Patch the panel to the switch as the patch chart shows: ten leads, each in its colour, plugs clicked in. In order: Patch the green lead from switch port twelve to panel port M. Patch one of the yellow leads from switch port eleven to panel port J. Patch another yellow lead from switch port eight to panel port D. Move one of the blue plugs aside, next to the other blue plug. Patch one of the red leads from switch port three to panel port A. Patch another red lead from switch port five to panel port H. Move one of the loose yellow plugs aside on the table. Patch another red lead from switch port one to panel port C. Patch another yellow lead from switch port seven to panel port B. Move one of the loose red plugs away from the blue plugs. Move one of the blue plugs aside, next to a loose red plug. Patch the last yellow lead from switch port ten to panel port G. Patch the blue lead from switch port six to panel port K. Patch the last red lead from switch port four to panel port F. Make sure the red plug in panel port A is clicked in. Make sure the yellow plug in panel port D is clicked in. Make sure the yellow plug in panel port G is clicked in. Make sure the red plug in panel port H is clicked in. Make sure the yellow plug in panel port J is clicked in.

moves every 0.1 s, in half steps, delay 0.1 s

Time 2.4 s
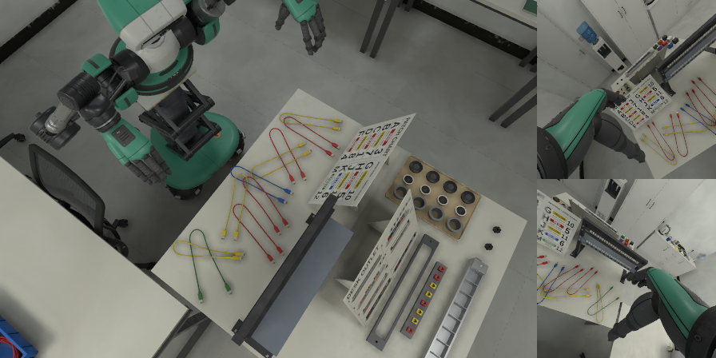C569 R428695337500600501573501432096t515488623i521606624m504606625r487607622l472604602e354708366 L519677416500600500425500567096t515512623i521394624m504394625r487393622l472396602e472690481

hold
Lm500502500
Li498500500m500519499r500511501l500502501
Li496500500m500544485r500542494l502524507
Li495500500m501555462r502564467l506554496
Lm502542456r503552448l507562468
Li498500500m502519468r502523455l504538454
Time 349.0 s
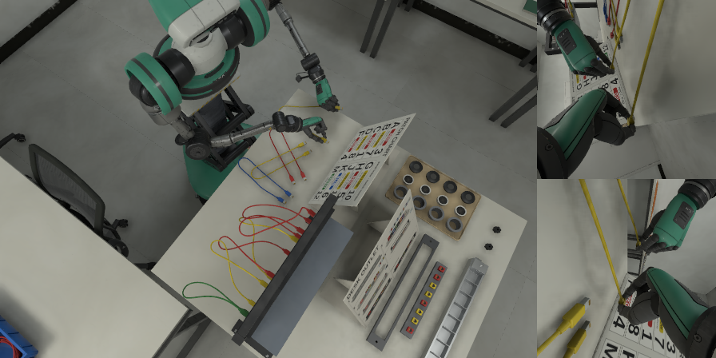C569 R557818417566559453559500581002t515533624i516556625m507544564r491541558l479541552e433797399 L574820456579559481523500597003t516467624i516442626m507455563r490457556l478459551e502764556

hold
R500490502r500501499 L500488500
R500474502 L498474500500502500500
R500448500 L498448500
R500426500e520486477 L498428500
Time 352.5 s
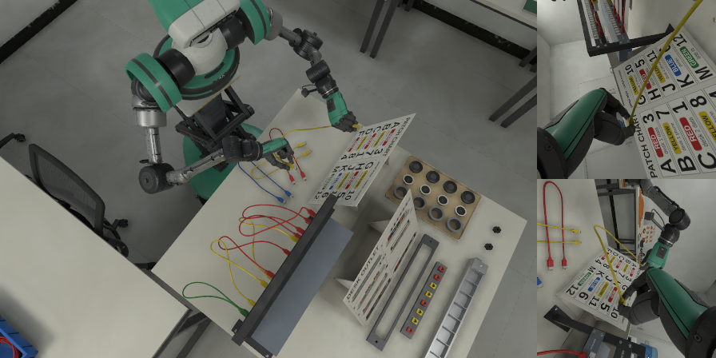C569 R518758362564566461552500585003t516533624i516556625m507545563r490542556l478542551e408769353 L574760397583553481522500597003t516467624i516442625m507455562r490457556l478459551e541776500

B504489500
B509475500
B513461500
B517450500
B520443500
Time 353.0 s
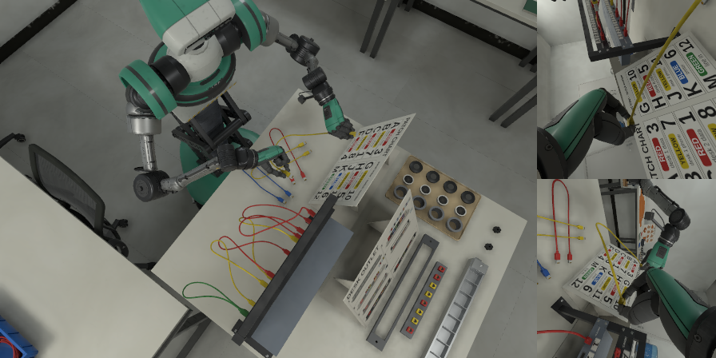C569 R513758352564566461552501585003t516533624i516556625m507545563r490542556l478542551e404769345 L570760387583553481523500597003t516467624i516442625m507455562r490457556l478459551e537776493

B521439500
B521439499
B520443500
B517451500
Ri503484494r500501499 B513463500
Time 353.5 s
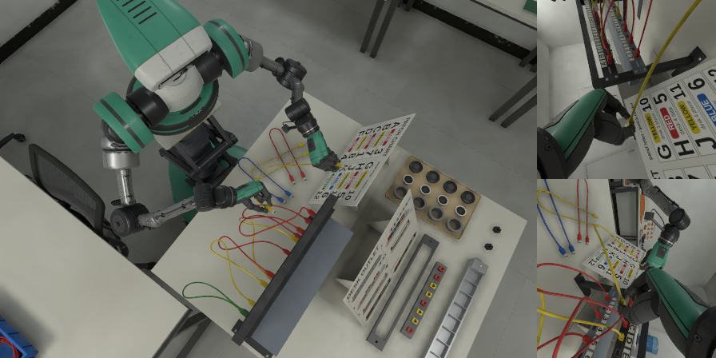C569 R499758323564566461552500585003t516533624i516556625m507545563r490542556l478542551e390769318 L556760359583552481522499597003t516467624i516442625m507455562r490457556l478459551e524776465

B508476499
hold
hold
hold
hold
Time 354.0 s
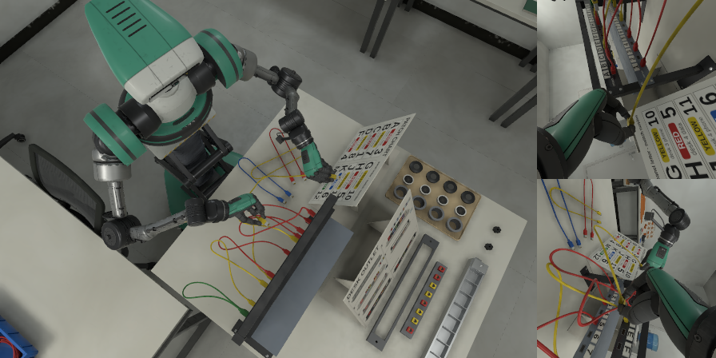C569 R496758316564566461552500585003t516533624i517557626m507545563r490543556l478542551e385770308 L552760351583553481522500597003t516467624i516442625m507455562r490457556l478459551e519776454

hold
hold
hold
hold
hold
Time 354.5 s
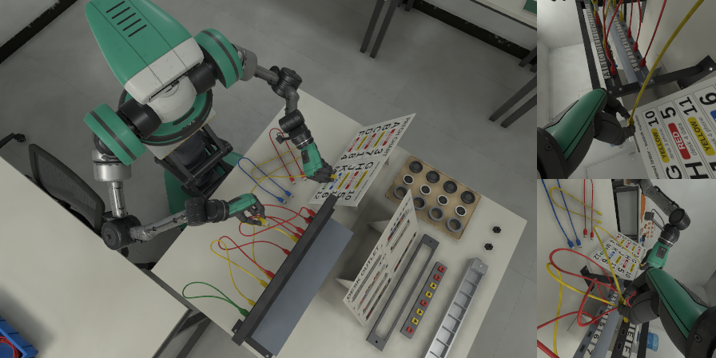C569 R495758316564566461552500585003t516533624i517557626m507545563r490543556l478542551e385769308 L552760351583553481523500597003t516467624i516442625m507455562r490457556l478459551e518776454

hold
hold
hold
hold
hold
R495498491 L491496494
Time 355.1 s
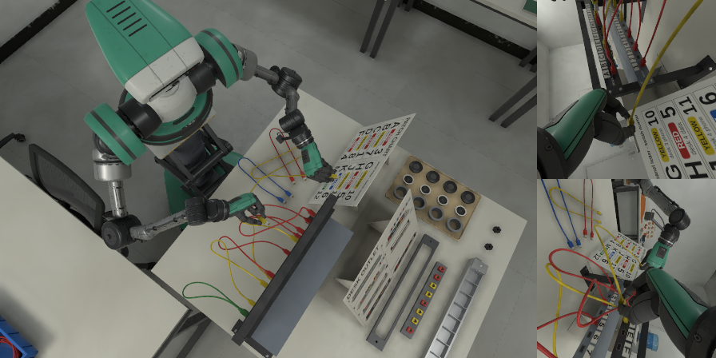C569 R496758316564566461552500585003t516533624i517557626m507545563r490543556l478542551e385769308 L552760351583553481523500597003t516467624i516442625m507455562r490457556l478459551e519776454

R489496478 L480492487500502500500
R479494454 L462486473500504500500
R472492435500502500500 L446480461500506500500
R463490415 L430476444500510500500
R455490405 L422478432500512500500
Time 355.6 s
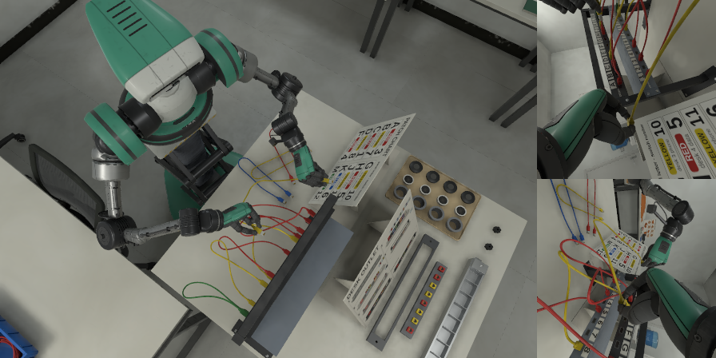C569 R491757306564566460553500585003t516533624i517557626m507545563r490543556l478542551e382768307 L544757345582553478526500597003t516467624i516442625m507455562r490457556l478459551e519776449

R449492404 L424484422500512500500t499492498i501508498
R446496408498500500500 L429490417500512500500
R444498410496500497500 L433494414500514500500
R442498409497500495500 L435498412500516502500t501491497i502510496
R440500409 L437500415500516502500t501489497i502512496
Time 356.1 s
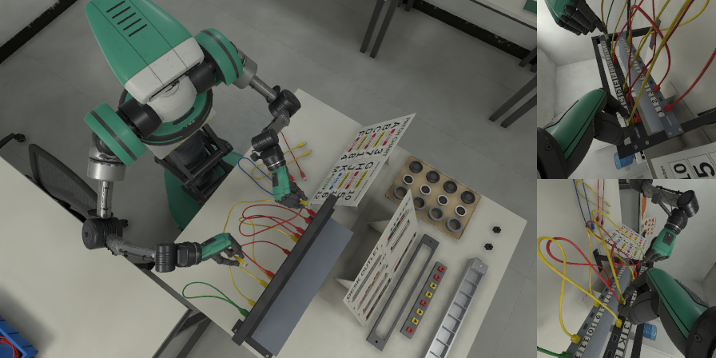C569 R478756283565565460553501585003t516533624i517557626m507545563r490543556l478542551e372765306 L525754325580553470536499593003t514466624i516442626m507455562r490457556l478459551e516775428

R440500407497498495500 L439498417500516502500t502487496i503513495
R441506405497498495500 L436496422500520502500t502485495i503515494
R443512405497498495500 L433498426501522504500t502484494i503517493e494468450
R452518413497500495500 L436508433499522504500t502482494i502518493e509460469
R461518427497500495500 L446522444496520501500e509472483
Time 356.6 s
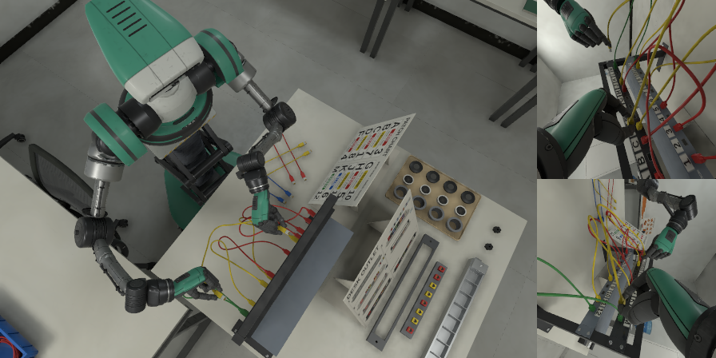C569 R463757259568561460551500586003t516533624i517557626m507545563r490543556l478542551e366763306 L508754305573555459550499587002t515466624i518443626m507455562r490457556l478459551e511771412

R474516449496500497500 L464546460491518494500
R483510471 L482564475486514488500t503483494
R492504487498500500500 L498576486481508481500
L506578491479504478500
L504572490481504481500
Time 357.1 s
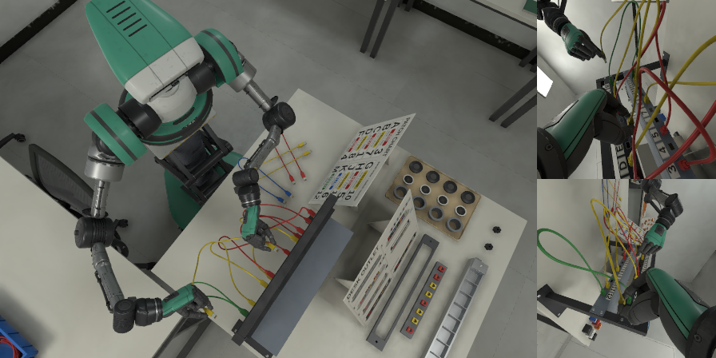C569 R458760249570559459551500586003t516533624i517557626m507545563r490543556l478542551e367762305 L502767296572543446559502581002t515465624i517442626m507455562r490457556l478459551e511772413

L498562486485504483500t502485495i502517493
L490542476490502488500t501487496i501515494
L483524467t501489496i501514495
L484510465500500502500t501491497i501512496
L487506469507500509500t501492498i501510497
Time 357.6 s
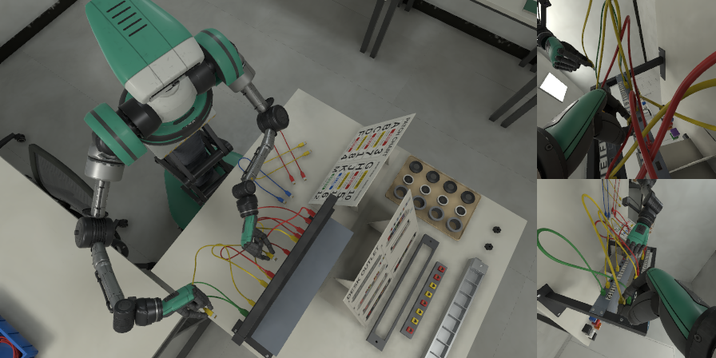C569 R458760250570559459551501586003t516533624i517557626m507545563r490543556l478542551e367762305 L500778290575530441561504579002t514466624i516442626m507455562r490457556l478459551e505780416

L496506477513502518500
L503506484518502525500
L508508489519500530500t502490497i502511496
L506506491519500530500t501488497i502513496
L503504494516500523500t501491498i501510497
